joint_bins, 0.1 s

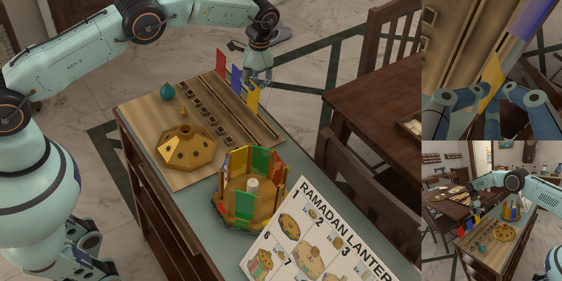R joints 3 60 46 0 69 -4, 677 -42 121, -1 0 -100, 100 1 -1, 1, tips 0 -10 146, 6 5 145, -6 5 146. Torso joints 310. Base. Camera 29 -915 1052, 33 59 -74, 87 -50 -1

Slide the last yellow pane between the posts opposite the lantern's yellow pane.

129 123 129 128 132 129 0 128 128 128 128 128 128 128 128 128 128 128 128 128
